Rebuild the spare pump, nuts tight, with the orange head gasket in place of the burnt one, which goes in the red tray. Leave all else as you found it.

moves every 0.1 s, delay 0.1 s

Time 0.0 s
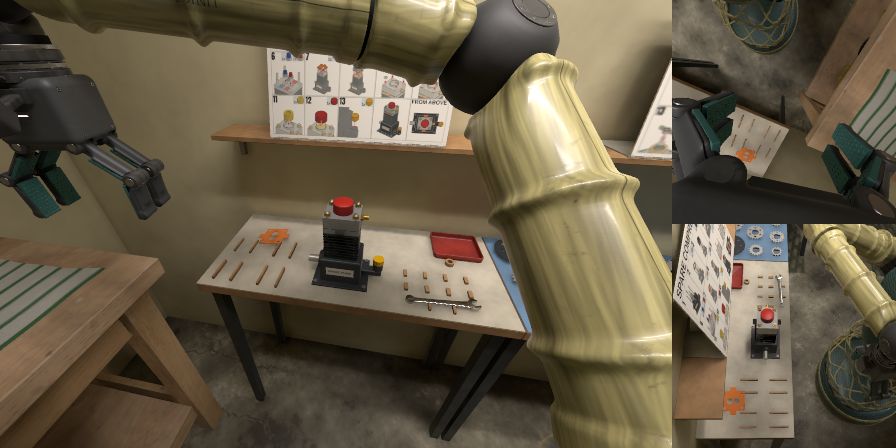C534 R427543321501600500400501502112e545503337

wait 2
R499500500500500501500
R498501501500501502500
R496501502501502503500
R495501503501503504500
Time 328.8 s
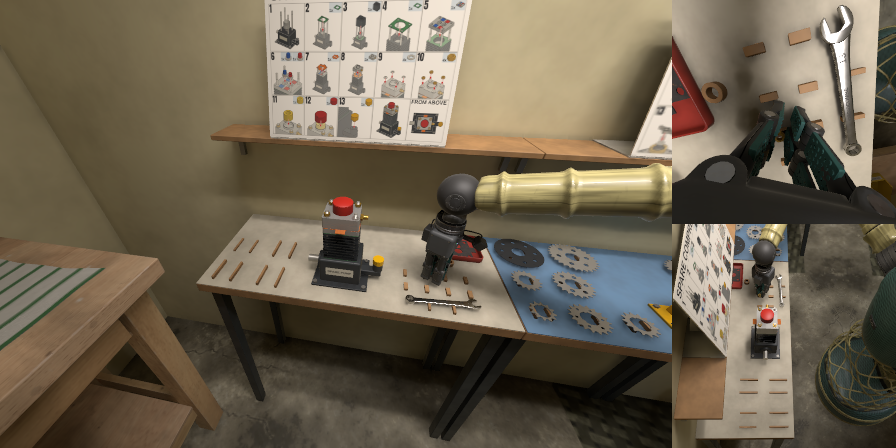C534 R564621368499600500435499424012e657530298

R491468499e496489497
R482461498e490482500
R474459497500501499500e484477505
R468459496e481475508
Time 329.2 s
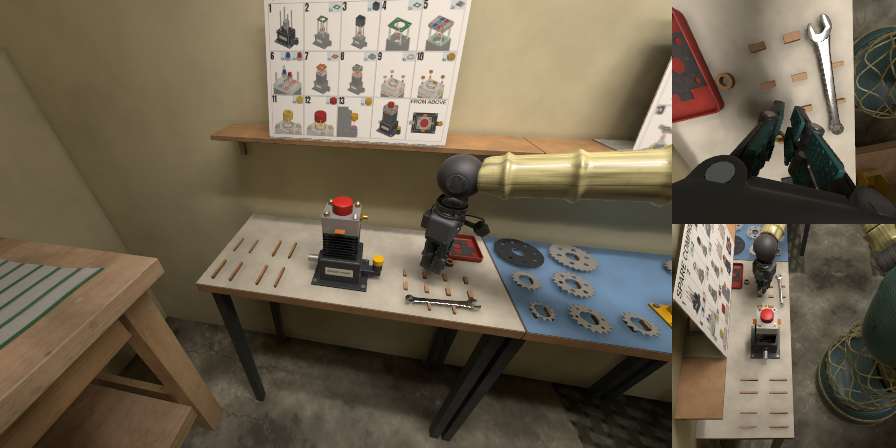C534 R559606367500600500435500424012e653522298

R467462495e479475508
R466462495e478476508
R466462495
R466462496500501501500
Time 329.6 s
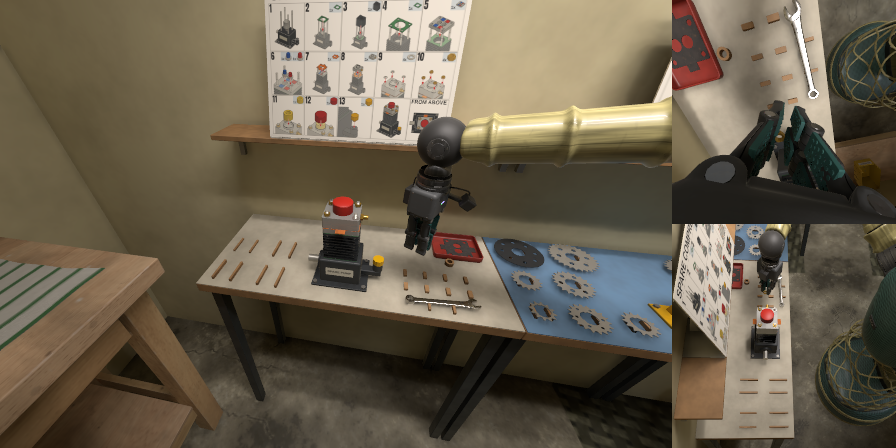C534 R544590365500600500434501425012e643511301

R465463496e475477507
R465464496e474479508
R464466498e471479508
R462469498499501500500e470479509
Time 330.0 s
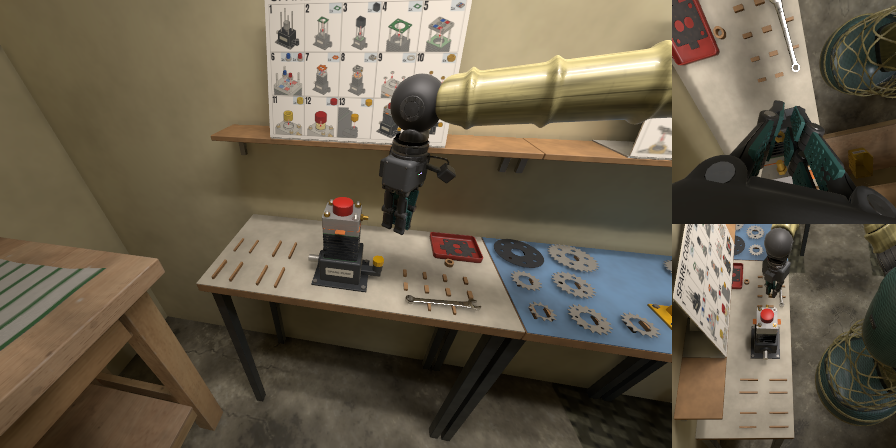C534 R529574364500600501433500426012e632501304

R466479499e472484510
R472490500e478489509
R485502500e489497507
R495509500
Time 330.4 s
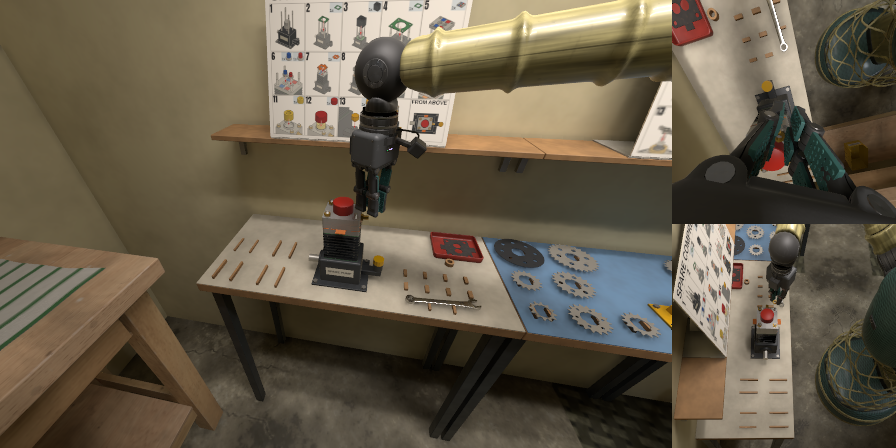C534 R516566363500600500433500426012e622496308

R500509500
hold
hold
hold
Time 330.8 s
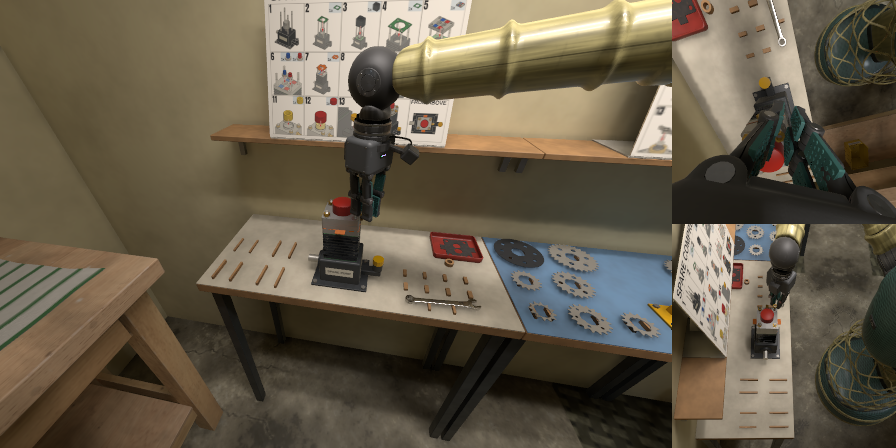C534 R516569363500600500433500426012e622497308

hold
R500503501
R499506501
R499508500
R499507499500504500500
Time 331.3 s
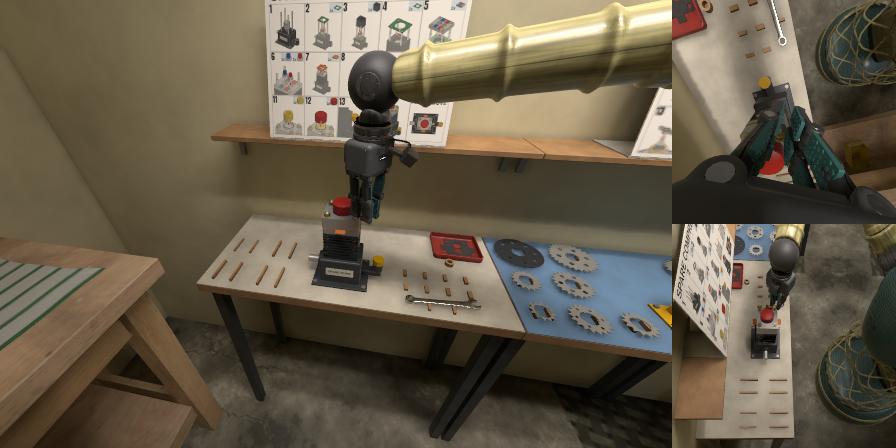C534 R516571364500600500433500426012e622497309

R497505498500520500500e495492495
R495502496500538500500e488482490
R493500496500546500500e483476486
R492500497500548500500e479474485
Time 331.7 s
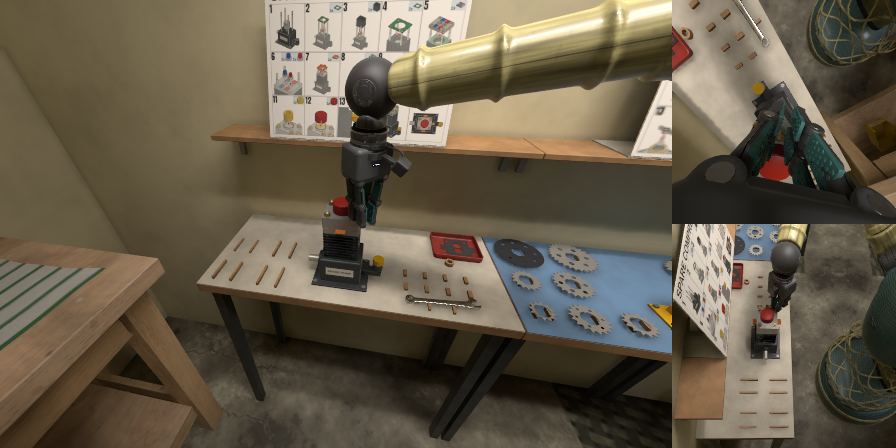C534 R514572362500600500406500465012e618491306

R491500499499548500500e476474485
R491500500499545500500e476475486
R495500500500528500500
hold
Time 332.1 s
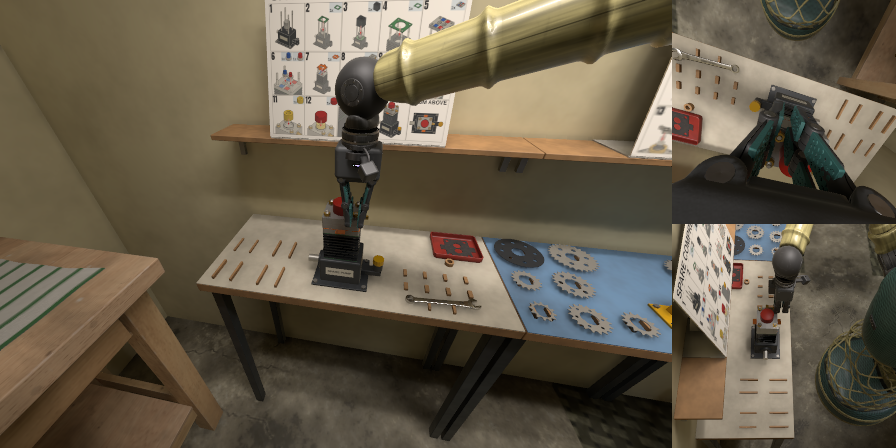C534 R511572362500600500403500523012e609481300

R500500500
R500500500500500500500
hold
R500501500
R501501500500497500510
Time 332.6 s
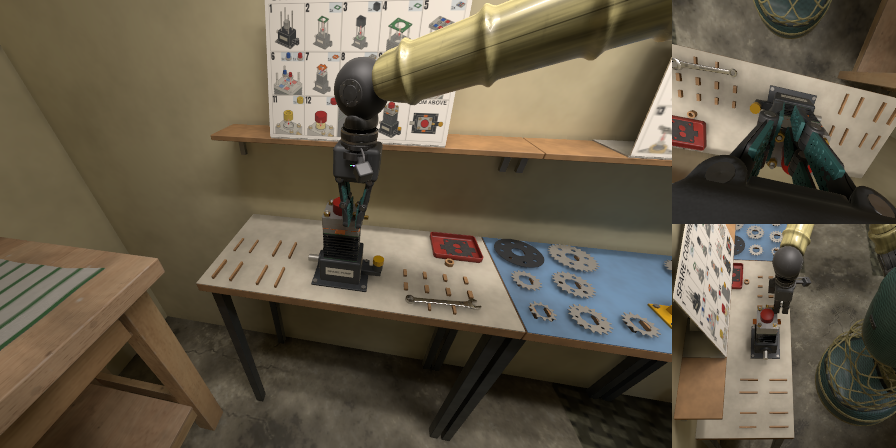C534 R510572362500600500403500524012e608481300

R504501500500479500507
R508501500500459499500e522523514
R510500501500450499500e526529517
R509500503500449500500e524529517
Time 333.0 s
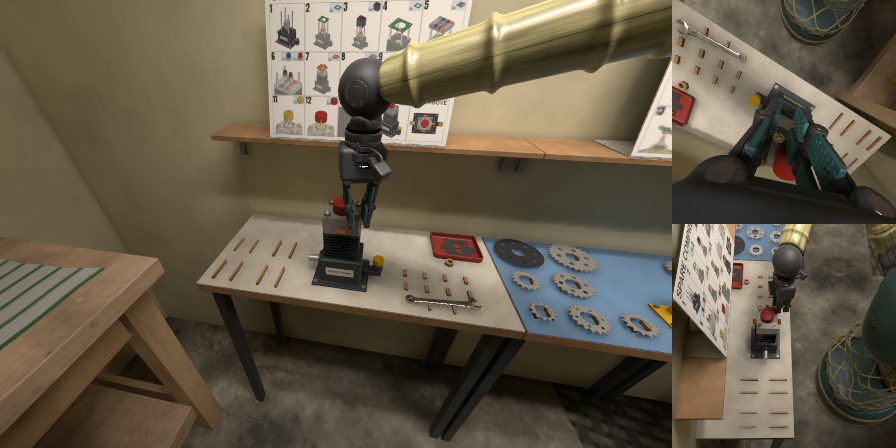C534 R513572362500600500403500474019e616489304

R508499504501449500500e521528516
R507500506501449500500e517527515
R506501507500450499500e513526515
R504500508500450499500e510525516
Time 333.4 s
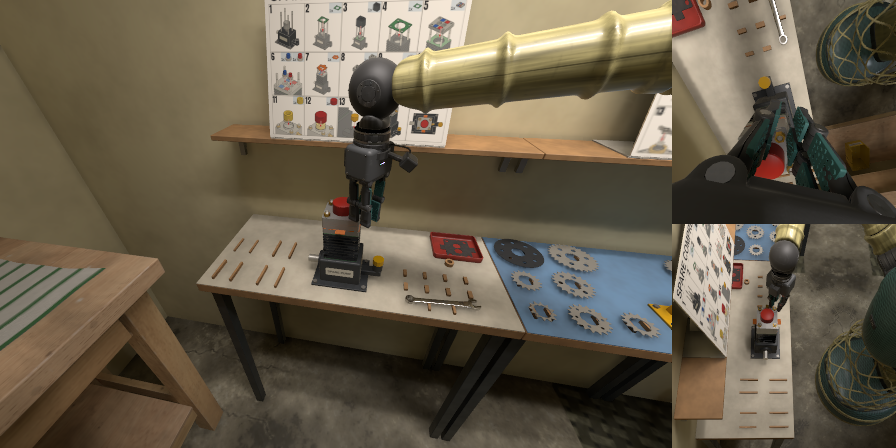C534 R516572365500600500448500415019e624501311

R502500509500449499500e508524516
R502500509501453500500e506521514
R501501506500471500500e504513508
R500500501500493500481e500503502
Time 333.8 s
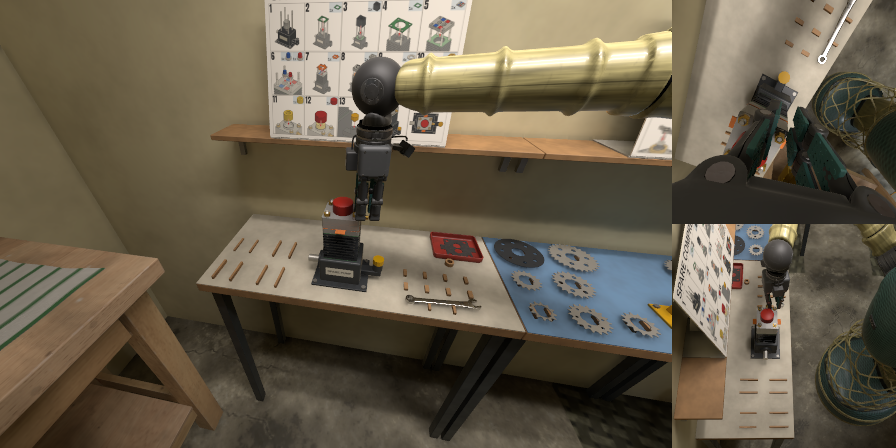C534 R517573368500600500509500400019e626510317

R498500495500519500500
R497499491500540500500e495481488
R496499491500550500500e493478486
R495499492499552500500e490476485
